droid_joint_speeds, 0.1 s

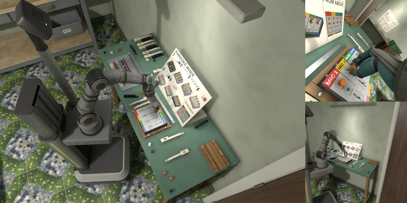R joints -27 21 0 108 -43 62 118, 460 82 78, 0 0 -100, 39 -92 0, 7, tips 12 28 104, 20 47 105, 5 48 105. Torso joints 502. Base. Camera 401 -559 1247, 3 51 -86, 100 -5 1

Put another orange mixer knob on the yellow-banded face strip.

[-0.01, 0.08, -0.01, 0.02, -0.03, -0.07, 0.07, 1.00, 0.000, 0.000, 0.000, 0.000, 0.000, 0.000, 0.000, 0.000, 0.000, 0.000, 0.000, 0.000, 0.00]
